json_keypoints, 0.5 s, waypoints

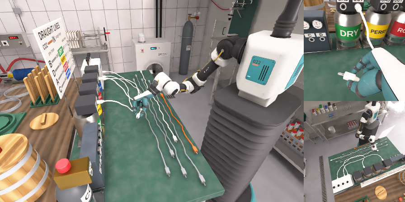R 478 -347 920, 40 35 -85, 66 -75 0, 4, tips 16 34 124, 15 62 125, 6 45 63, -10 43 56, -22 42 51. Base. Camera 799 224 1444, -48 -67 -56, -81 59 -1
{"arm": {"points": [429.7, -389.0, 1021.6, 469.8, -337.9, 919.9, 485.9, -356.3, 920.0], "thumb": [15.6, 33.8, 124.1], "index": [15.4, 61.6, 125.1], "middle": [6.4, 45.0, 62.5], "ring": [-10.1, 42.8, 55.9], "little": [-21.7, 41.5, 50.8]}, "base": [0.0, 0.0, 0.000]}

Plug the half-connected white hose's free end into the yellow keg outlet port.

{"arm": {"points": [424.6, -434.7, 1078.7, 481.4, -404.2, 977.0, 488.0, -423.1, 977.0], "thumb": [18.0, 51.8, 117.5], "index": [18.9, 42.8, 118.1], "middle": [6.4, 44.6, 62.8], "ring": [-10.5, 42.8, 55.6], "little": [-21.2, 41.3, 51.3]}, "base": [0.1, 0.1, 0.000]}
